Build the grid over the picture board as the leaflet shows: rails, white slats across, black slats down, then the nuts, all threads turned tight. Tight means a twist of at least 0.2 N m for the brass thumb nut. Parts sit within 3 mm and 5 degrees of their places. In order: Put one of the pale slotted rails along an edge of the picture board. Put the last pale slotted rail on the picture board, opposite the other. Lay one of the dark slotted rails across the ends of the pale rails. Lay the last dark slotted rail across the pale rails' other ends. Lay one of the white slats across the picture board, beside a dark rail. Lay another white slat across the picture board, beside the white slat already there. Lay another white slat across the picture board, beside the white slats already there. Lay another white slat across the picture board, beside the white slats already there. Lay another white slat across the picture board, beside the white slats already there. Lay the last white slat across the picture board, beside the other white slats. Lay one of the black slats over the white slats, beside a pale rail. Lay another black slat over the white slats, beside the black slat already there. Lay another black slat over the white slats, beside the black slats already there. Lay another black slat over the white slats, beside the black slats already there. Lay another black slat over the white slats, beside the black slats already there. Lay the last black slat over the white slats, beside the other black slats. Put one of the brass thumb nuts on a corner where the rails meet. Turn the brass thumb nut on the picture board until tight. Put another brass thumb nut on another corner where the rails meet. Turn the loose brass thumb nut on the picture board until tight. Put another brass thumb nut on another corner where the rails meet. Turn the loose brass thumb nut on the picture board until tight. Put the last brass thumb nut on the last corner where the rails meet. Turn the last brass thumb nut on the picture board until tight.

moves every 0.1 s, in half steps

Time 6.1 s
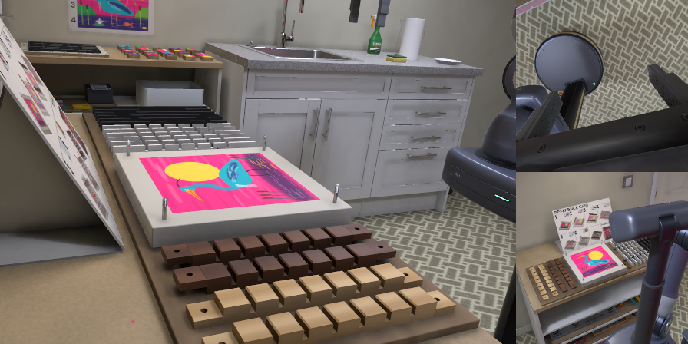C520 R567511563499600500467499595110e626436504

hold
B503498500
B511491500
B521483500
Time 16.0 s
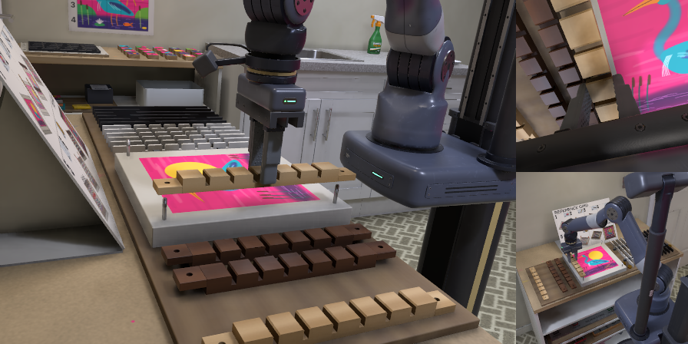C520 R503558411500600499461501592030e549453466

R461498599
R460498597
R462496597
R461496599
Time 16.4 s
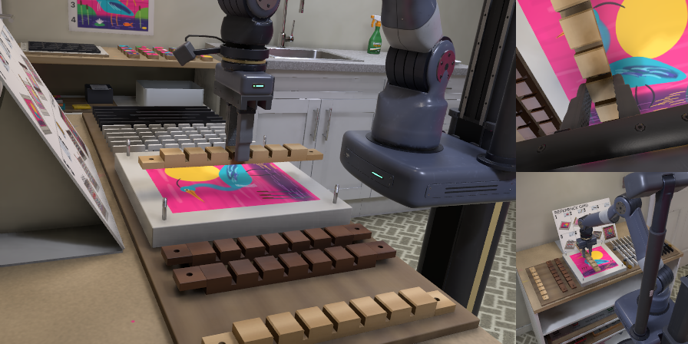C520 R494558433500600499462501592030e547449477

R462498597
R460498597
R462500597
R464500590
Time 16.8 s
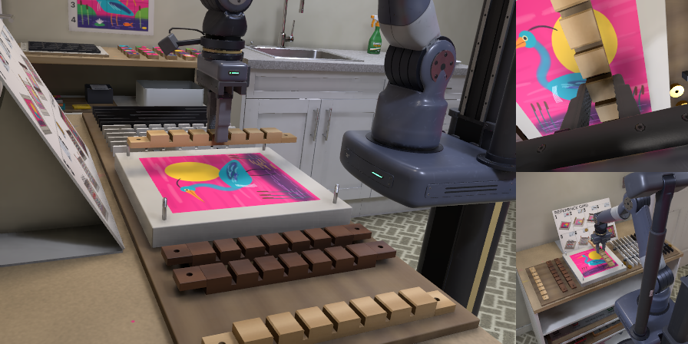C520 R485558454500600499462501592030e544447486

R469500578
R474502562
R483504542502500501500
R491506526
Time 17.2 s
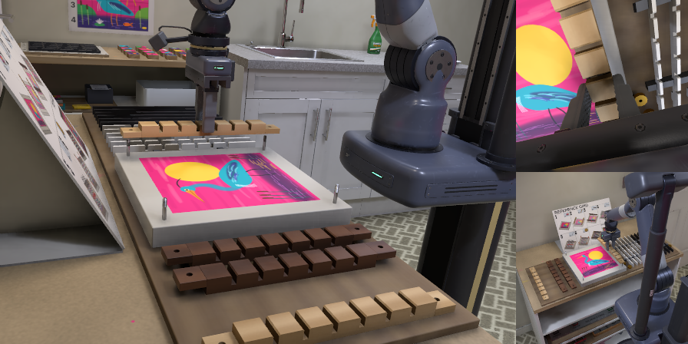C520 R479559468500600500462500592030e541447492

R496504514
hold
hold
hold
R499500502
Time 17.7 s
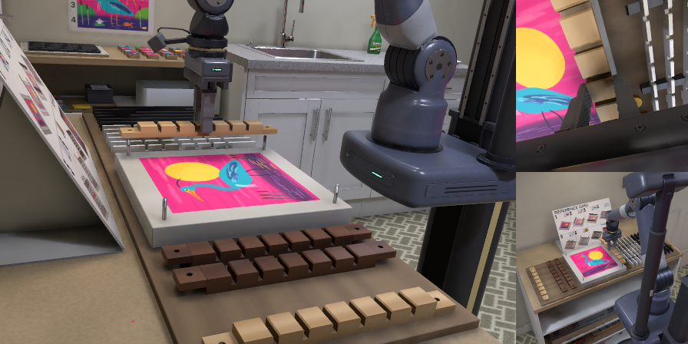C520 R478560470500600500462500592030e541447492

R497502503498500501500
R499504502
R501506502
R501508502
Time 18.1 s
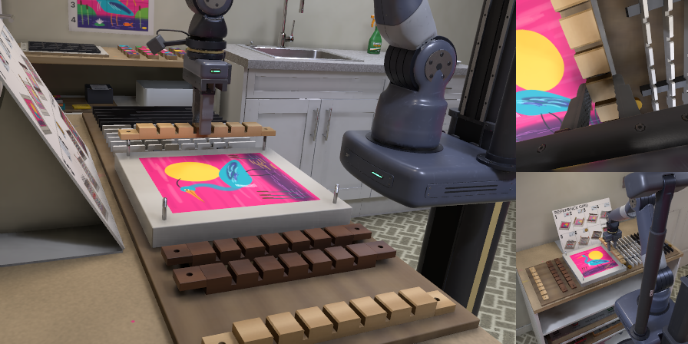C520 R478561470499600500462500592030e540448492

R501510502
R502506499
hold
hold
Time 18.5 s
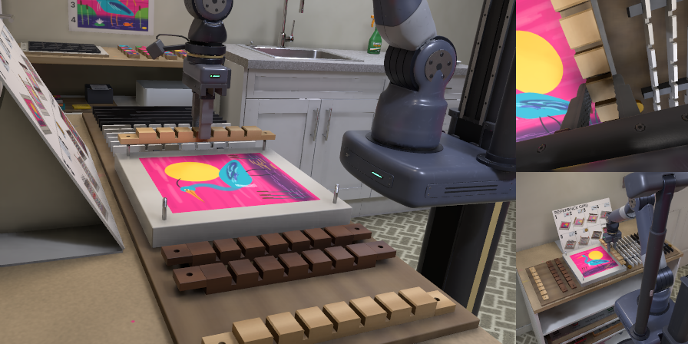C520 R478562470499600500462500592030e539449492

R501498502
hold
hold
R501500502
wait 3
